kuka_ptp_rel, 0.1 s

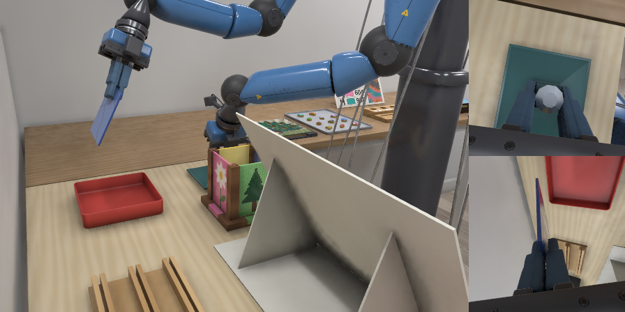R joints -11 28 76 22 -79 -97, 664 -25 262, 33 43 -84, -87 -21 -45, 7. L joints -37 9 68 20 -59 128, 412 -118 56, 7 -43 -90, -99 -16 0, 31. Torso joints 833. Base. Camera 668 826 442, -28 -89 -36, -96 29 3

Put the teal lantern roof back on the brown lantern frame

R: GRIP(0.0)
L: PTP_REL {A1 0.03, A2 -0.38, A3 1.39, A4 -0.19, A5 -0.95, A6 0.37}
L: GRIP(0.4)
